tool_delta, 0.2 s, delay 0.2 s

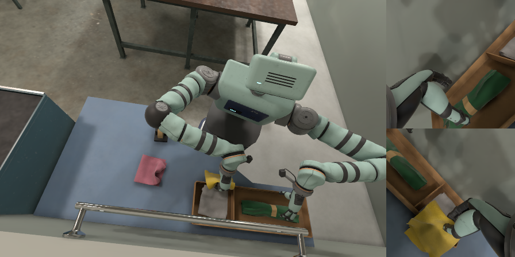R 210 750 119, 2 98 21, -12 21 -97, 0, tips 12 35 103, 17 47 105, 3 48 104. L 454 733 28, 0 100 0, 11 0 99, 74, tips 13 4 104, 18 -82 106, 4 -83 105. Base. Camera 875, 10 90 43, 99 -11 0

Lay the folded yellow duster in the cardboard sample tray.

R501543511497500500499t502508497i500492497m500497499 L500500500500500500501t500499500i500500500m500500500 B500500500
